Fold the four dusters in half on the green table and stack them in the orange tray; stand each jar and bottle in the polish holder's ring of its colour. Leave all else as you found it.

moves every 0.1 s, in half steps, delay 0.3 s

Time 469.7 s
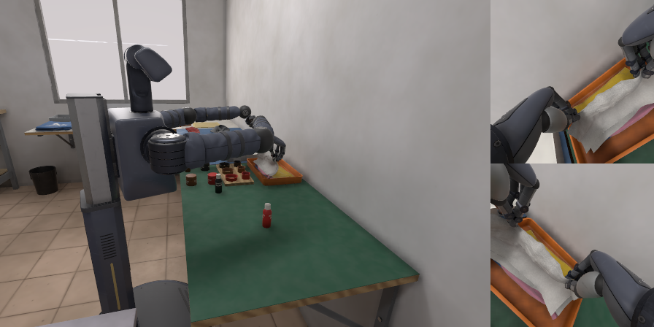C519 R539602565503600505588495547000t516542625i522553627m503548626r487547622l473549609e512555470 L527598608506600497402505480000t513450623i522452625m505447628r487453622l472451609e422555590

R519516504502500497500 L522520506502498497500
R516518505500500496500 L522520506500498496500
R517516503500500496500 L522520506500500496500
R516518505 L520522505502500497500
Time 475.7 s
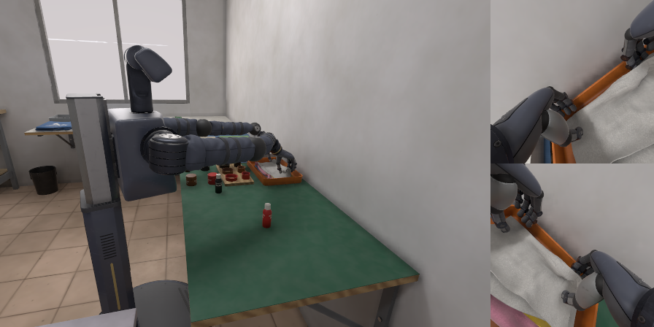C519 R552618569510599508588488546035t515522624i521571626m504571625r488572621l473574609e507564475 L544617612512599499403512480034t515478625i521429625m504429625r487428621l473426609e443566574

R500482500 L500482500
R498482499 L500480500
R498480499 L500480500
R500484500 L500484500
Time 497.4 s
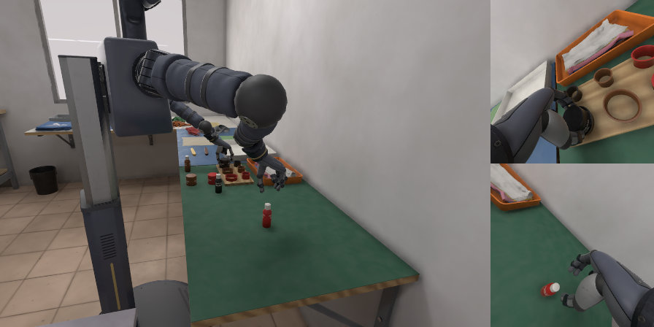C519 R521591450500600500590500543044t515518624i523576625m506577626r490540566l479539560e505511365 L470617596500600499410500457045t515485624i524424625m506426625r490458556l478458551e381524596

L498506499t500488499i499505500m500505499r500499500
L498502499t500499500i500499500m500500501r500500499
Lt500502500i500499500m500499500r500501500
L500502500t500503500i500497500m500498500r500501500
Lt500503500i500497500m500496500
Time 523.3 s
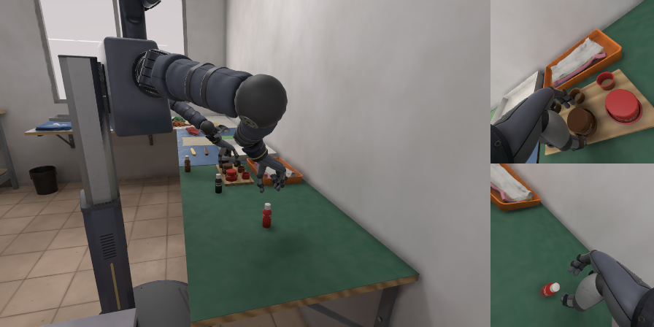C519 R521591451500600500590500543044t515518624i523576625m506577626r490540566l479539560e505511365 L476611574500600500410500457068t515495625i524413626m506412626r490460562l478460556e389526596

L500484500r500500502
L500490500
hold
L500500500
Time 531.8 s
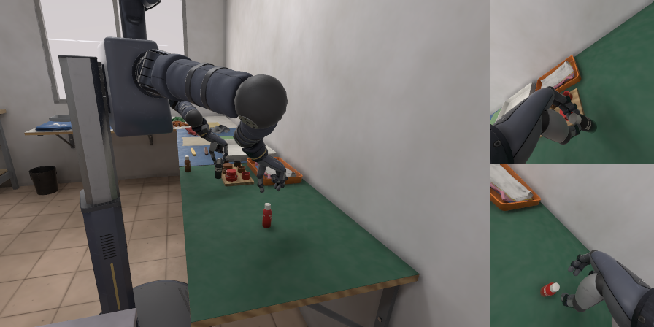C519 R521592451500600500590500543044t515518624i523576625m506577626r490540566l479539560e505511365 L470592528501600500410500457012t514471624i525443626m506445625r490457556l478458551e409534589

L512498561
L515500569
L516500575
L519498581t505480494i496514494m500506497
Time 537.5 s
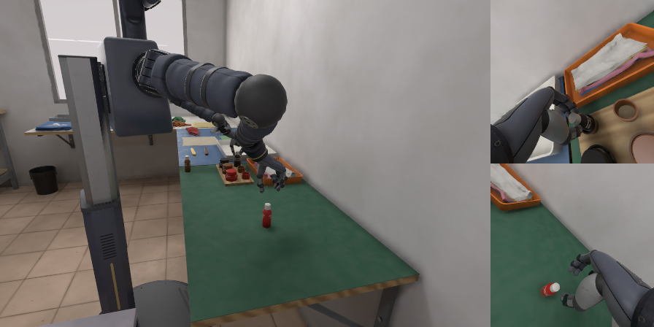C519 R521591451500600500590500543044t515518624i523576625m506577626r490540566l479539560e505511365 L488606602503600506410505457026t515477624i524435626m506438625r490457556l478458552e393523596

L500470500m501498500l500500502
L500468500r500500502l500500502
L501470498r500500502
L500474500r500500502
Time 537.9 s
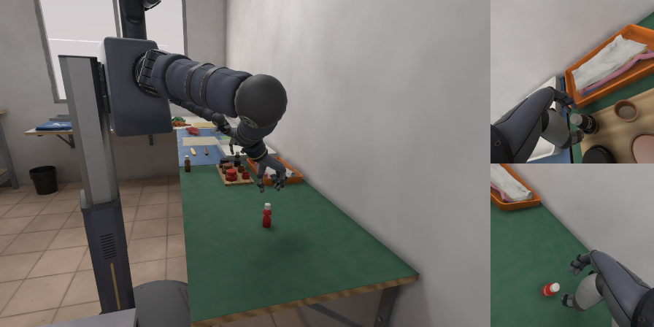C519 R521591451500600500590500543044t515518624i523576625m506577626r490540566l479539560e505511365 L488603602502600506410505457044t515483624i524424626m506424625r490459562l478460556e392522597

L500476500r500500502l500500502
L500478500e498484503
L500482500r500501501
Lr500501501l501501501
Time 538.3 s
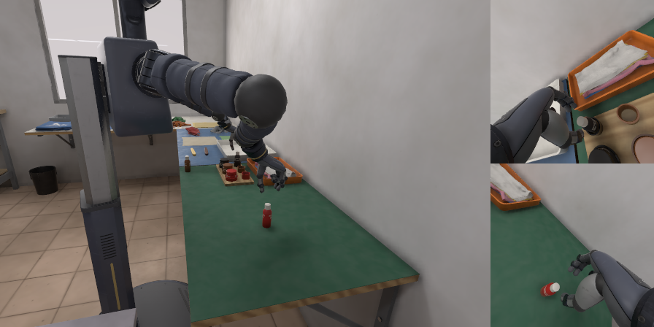C519 R521591451500600500590500543044t515518624i523576625m506577626r490540566l479539560e505511365 L488596602503600506410505457044t515483624i524424626m507424625r490459565l478460558e391519597

L500498500
hold
hold
L488496497497500501500
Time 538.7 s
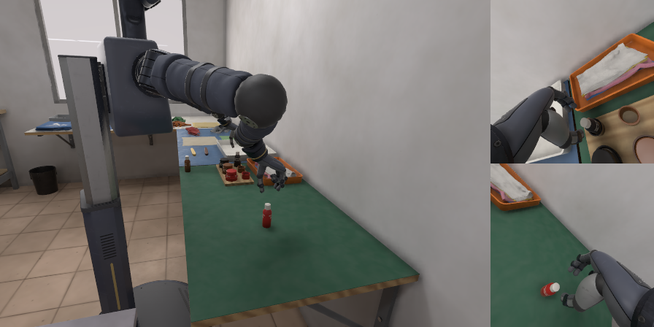C519 R521591451500600500590500543044t515518624i523576625m506577626r490540566l479539560e505511365 L488595602503600506410505457044t515483624i524424626m507424625r490460566l479461560e390517598

L475492495
L466488494495498501500
L460488493493500503500
L456490492493500503500
L451494489
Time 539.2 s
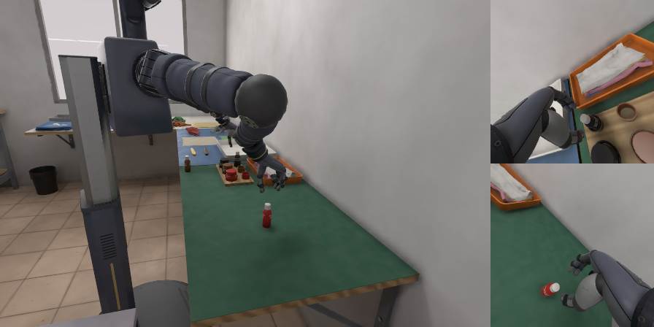C519 R521592451500600500590500543044t515518624i523576625m506577626r490540566l479539560e505511365 L484593601502600503410503457044t515483624i524424626m507424625r490460566l479461560e386516598

L443498487497500501500
L435500484
L427502482
L419502480
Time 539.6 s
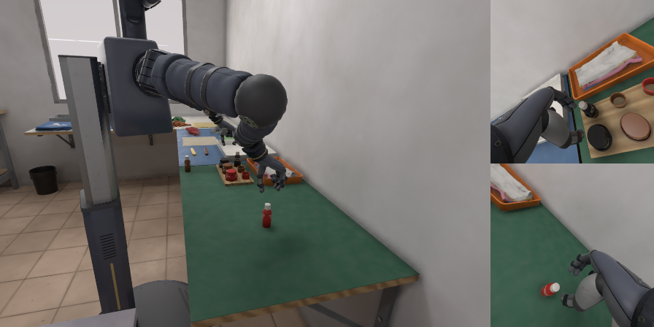C519 R521592451500600500590500543044t515518624i523576625m506577626r490540566l479539560e505511365 L473592598501600500410500457044t515483624i524424626m507424625r490460566l479461560e376514598

L413502478
L413502478
L413502478
L416502477
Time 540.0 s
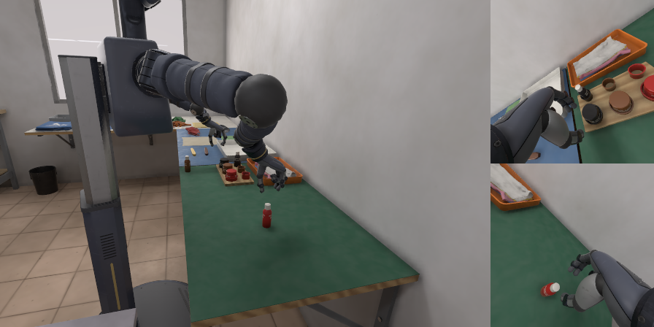C519 R521591451500600500590500543044t515518624i523576625m506577626r490540566l479539560e505511365 L453592593501600500410501457044t515483624i524423626m507424625r490460566l479461560e360511595

L422502479
L431504482
L443504487
L453504488
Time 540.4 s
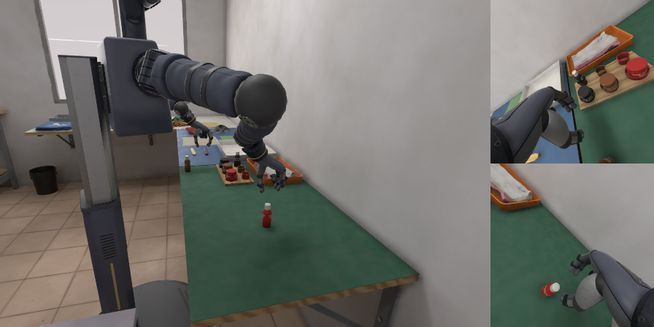C519 R521591451500600500590500543044t515518624i523576625m506577626r490540566l479539560e505511365 L436592589501600500410501457044t515483624i524424626m507424625r490460566l479461560e344504589

Re500500500 L464508490e474492482
L469512493
L475514495
L478520494
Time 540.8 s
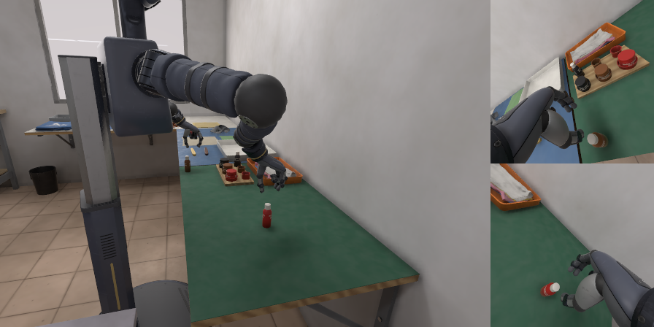C519 R521592451500600500590500543044t515518624i523576625m506577626r490540566l479539560e505511365 L425594586500600500410500457044t515483624i524424626m507424625r490460566l479461560e337500584

L481520496
L486520496
L490518497
L494514499
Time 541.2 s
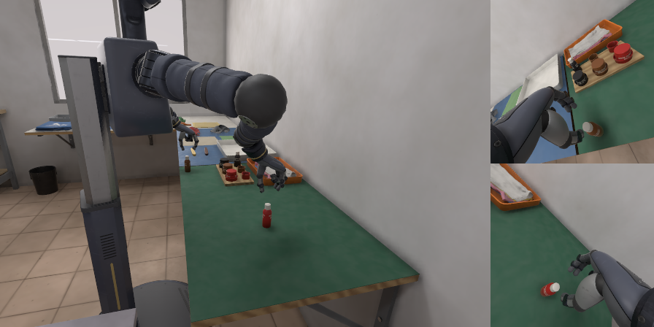C519 R521591451500600500590500543044t515518624i523576625m506577626r490540566l479539560e505511365 L420597585500600500410500457044t515483624i524424626m507424625r490460566l479461560e335500582

L497508501
hold
hold
hold
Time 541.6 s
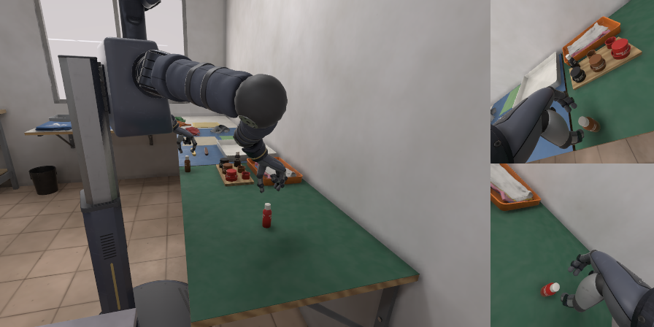C519 R521591451500600500590500543044t515518624i523576625m506577626r490540566l479539560e505511365 L419600585500600500410500457044t515483624i524424626m507424625r490460566l479461560e336501583

hold
L501500498
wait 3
L502506501t500499500i499501500m500501500
L502512501
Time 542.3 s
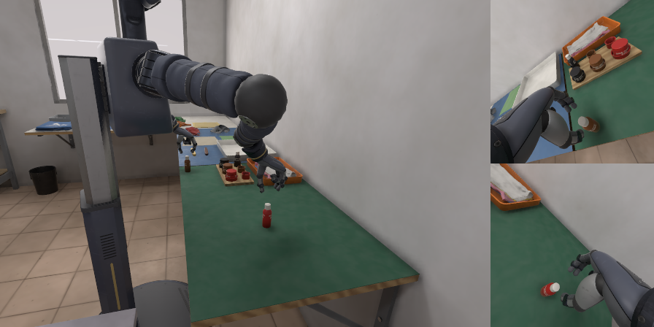C519 R521591451500600500590500543044t515518624i523576625m506577626r490540566l479539560e505511365 L419600585500600500410500457044t515483624i524424626m507424625r490460566l479461560e336501583

L500516500t500494499i499504499m500503499r500500499l500500499
L500518500t500497500i500504500m500503500r500499500l500500499
L500520500t500496500i500503500m500502500
L500522500t500492499i500505499m500504499r500499498l500499498
L500522500t500499500i500501500m500501500r500501500l500500501
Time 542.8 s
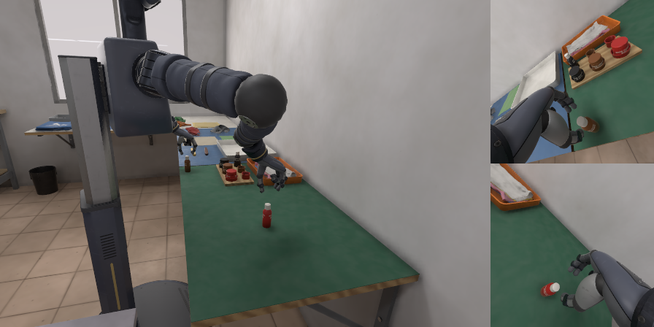C519 R521591451500600500590500543044t515518624i523576625m506577626r490540566l479539560e505511365 L419603585500600500410500457039t515480624i523426625m507426625r490460566l479461559e338502585

L500520500t500494499i500504499m500504499r500500499l500500499
L500516500t500501501i500501501m500502501r500500501l500500502
L500514500t500497500i500502500m500501500l501500500
Lt500490498i500505499m500504499r500500498l500500499
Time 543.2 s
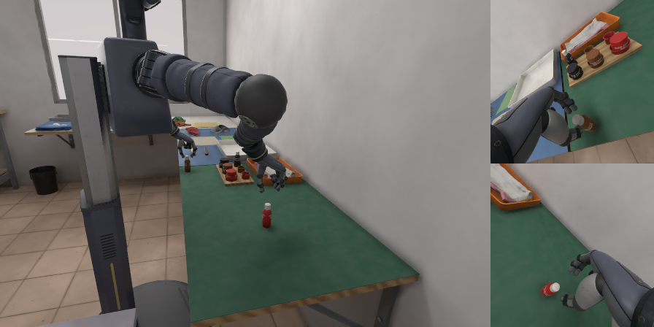C519 R521591451500600500590500543044t515518624i523576625m506577626r490540566l479539560e505511365 L419608585500600500410500457031t515475624i523430625m507429625r490460565l479461559e341504587

Lt500502500i501500500m500500501r500500501l500500501
L500500500m500500501l500500501
Li500497501
hold
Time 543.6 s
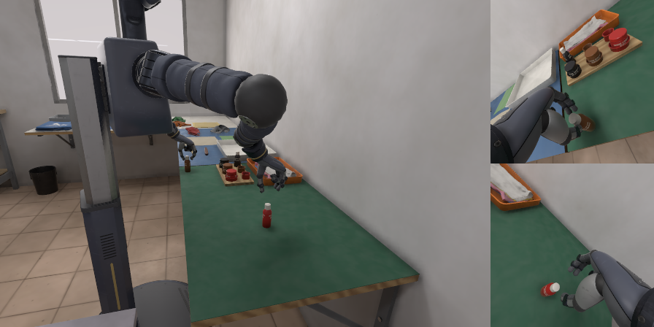C519 R521591451500600500590500543044t515518624i523576625m506577626r490540566l479539560e505511365 L420610585500600500410500457022t515469623i523434625m507432624r490460565l479461558e342505587

Lt500497500i500504500m500505500
Lt500495500i500506500
Lm500506500
Lt500496500i500506500m500506500
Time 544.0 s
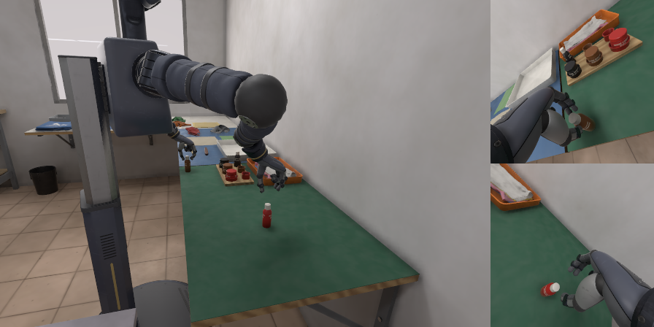C519 R521591451500600500590500543044t515518624i523576625m506577626r490540566l479539560e505511365 L420610585500600500410500457029t515475624i524432626m507432626r490459566l479461560e342505587

Lt500497500i500506500m500506500
Lt500497501i500506500m500506500
Lt500501500i500501499m500506499
Lt500496499i499503499m500502499
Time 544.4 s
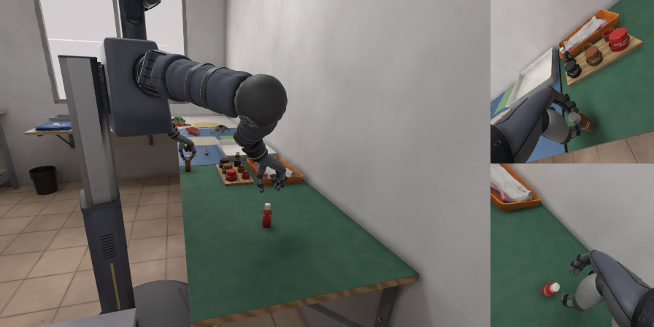C519 R521591451500600500590500543044t515518624i523576625m506577626r490540566l479539560e505511365 L420610585500600500410500457017t515471624i524438626m507440626r490459566l479461560e342505587

Lt501488496i499506498m499505497r500500498l500500498
Lt502480494i498509497m499507496r500500497
Lt501484495i499508497m499506497l501500497
Lt501485496i498509497m500505498r500500497l501499497
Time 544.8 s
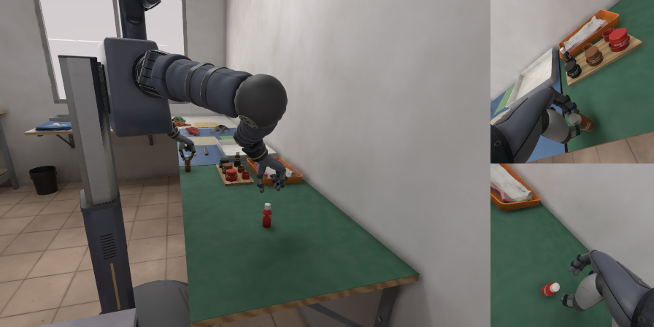C519 R521591451500600500590500543044t515518624i523576625m506577626r490540566l479539560e505511365 L420610585500600500410500457015t515471624i524440626m507442625r490459566l479461559e342505587

Lr500500497
Ll500500498
Lr500500497l500500498
hold
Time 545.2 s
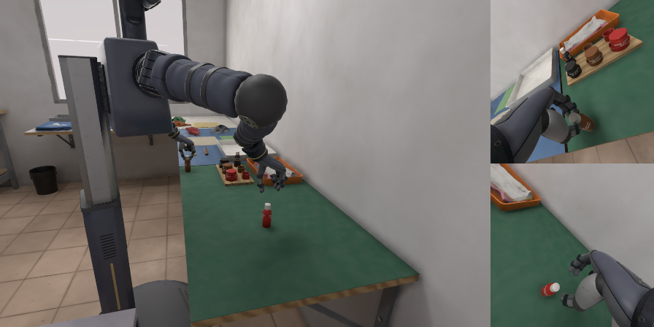C519 R521591451500600500590500543044t515518624i523576625m506577626r490540566l479539560e505511365 L420610585500600500410500457014t515470624i524440626m506443625r490459562l479460556e342505587

Lr500500497l500499498
hold
L498502499r500499498l500499498
hold
Lt502485495r499499498l500499498
L500502500t502483495i498510497m500506498r499499499
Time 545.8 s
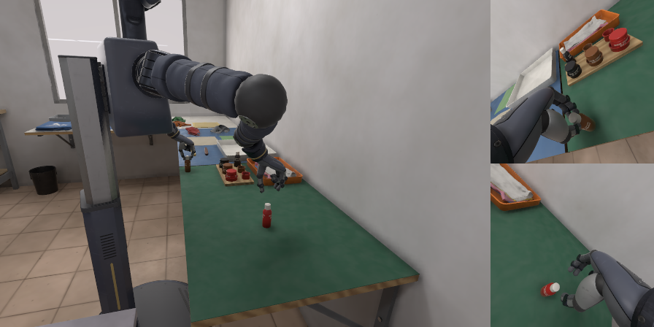C519 R521591451500600500590500543044t515518624i523576625m506577626r490540566l479539560e505511365 L419610585501600500410500457014t515470624i524440626m506443625r491459557l478459552e342505587

Lt502481494i498511496m500507497r499499499
L500500500t502480493i498512496r500498499
L500494500
L500490500t502483495i498510497m499506498
L500486500t502487496i498510497m499504498
L500484500
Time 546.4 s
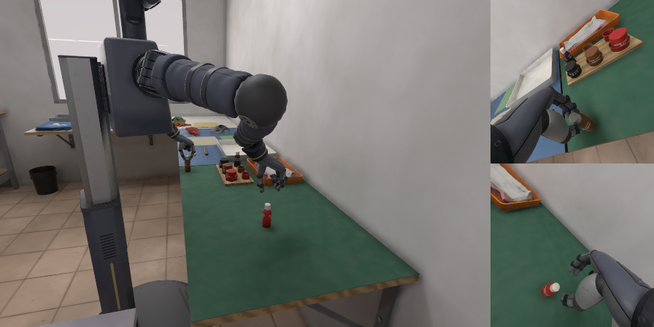C519 R521592451500600500590500543044t515518624i523576625m506577626r490540566l479539560e505511365 L419610585500600500410500457013t514469624i524440626m507443625r490457556l478458551e342505587

L500482500
L500480500
L500478500t503486496i497511496
L503476499t503484495i497512495m500505498
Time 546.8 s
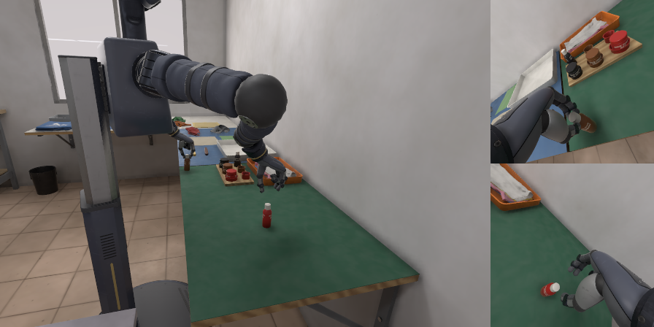C519 R521591451500600500590500543044t515518624i523576625m506577626r490540566l479539560e505511365 L419607585500600500410500457012t514469624i525440626m506444624r490457556l478458551e340503586

L507472500t503482494i497513495m500506498
L514468499t503481494i497514495
L522462499
L532462498
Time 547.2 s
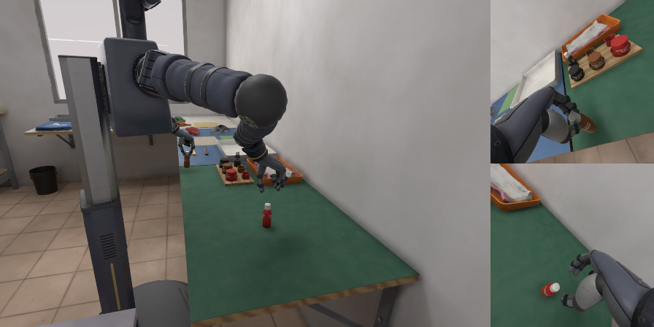C519 R521591451500600500590500543044t515518624i523576625m506577626r490540566l479539560e505511365 L420601585500600500410500457012t514468624i524440626m506444624r490457556l478458551e337501584

L539466498
L544474496
L546484497
L551492496
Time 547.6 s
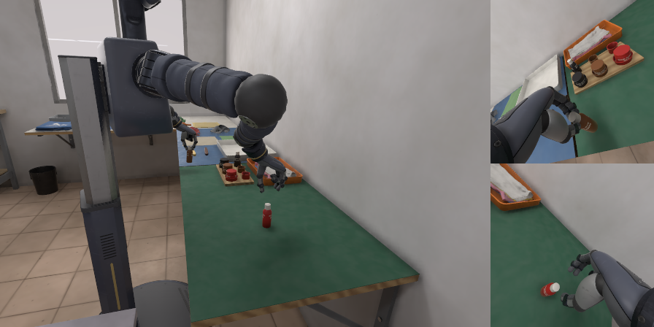C519 R521591451500600500590500543044t515518624i523576625m506577626r490540566l479539560e505511365 L427593584500600500410500457012t515468624i524439626m506444625r490457556l478458551e338501584

L559496495
L569496494t502488497i498512496m500503499
L576496494
L581496493e578520530
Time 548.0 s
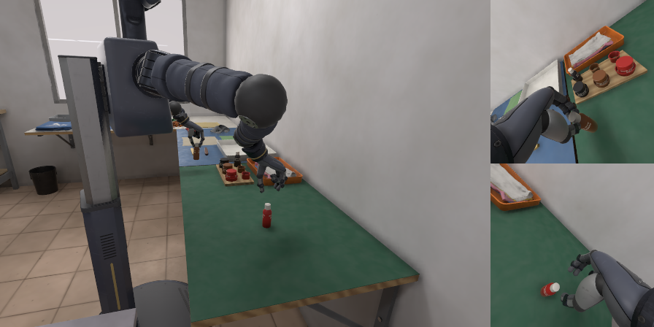C519 R521591451500600500590500543044t515518624i523576625m506577626r490540566l479539560e505511365 L436591583500600500410500457012t515468624i524439626m506444625r490457556l478458551e346506589

L582498491t503487496i498511496m500502499
L583496494
L581498493
L581496493
